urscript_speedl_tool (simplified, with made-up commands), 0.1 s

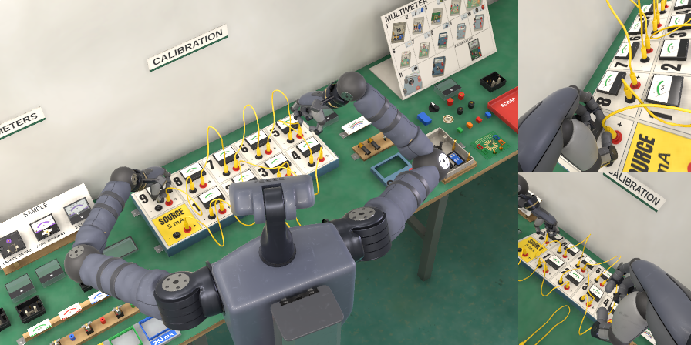R 33 1523 1385, -15 98 -14, -69 0 73, 14, tips 17 27 106, 18 67 108, 6 43 74, -10 40 66, -21 39 60. L -391 1809 1401, 23 97 -5, -23 0 -97, 7, tips 18 -31 106, 18 -63 108, 7 -44 73, -10 -40 64, -22 -40 58. Base. Camera 1894, -5 78 63, 100 6 0

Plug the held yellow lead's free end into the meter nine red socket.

right: speedl(in_tool([0.000, 0.000, 0.000, 0.00, 0.00, 0.00]), a=5)
right: rq_move(219)
right: set_thumb([0.000, 0.000, 0.000])
right: set_index([0.000, 0.000, 0.000])
right: set_middle([0.000, 0.000, 0.000])
right: set_ring([0.000, 0.000, 0.000])
right: set_little([0.000, 0.000, 0.000])
left: speedl(in_tool([0.000, 0.000, 0.000, 0.00, 0.00, 0.00]), a=5)
left: rq_move(237)
left: set_thumb([-0.010, -0.009, 0.000])
left: set_index([0.000, 0.000, 0.000])
left: set_middle([0.000, 0.000, 0.000])
left: set_ring([0.000, 0.000, 0.000])
left: set_little([0.004, 0.011, 0.008])
set_base([0.000, 0.000, 0.00])
